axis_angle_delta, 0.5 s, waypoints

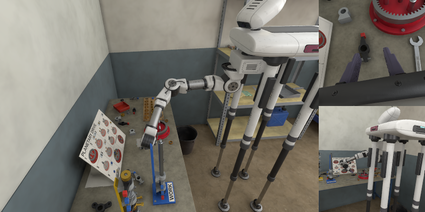R 760 209 74, 20 -68 -70, -96 -29 1, 46. Base. Camera 590 980 845, 8 -84 -54, -100 -7 -3

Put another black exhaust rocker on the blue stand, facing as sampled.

position: 3.5 -2.7 -1.4; rotation: 0.08 -0.03 -1.00 7.8
base: 0.0 0.0 0.0
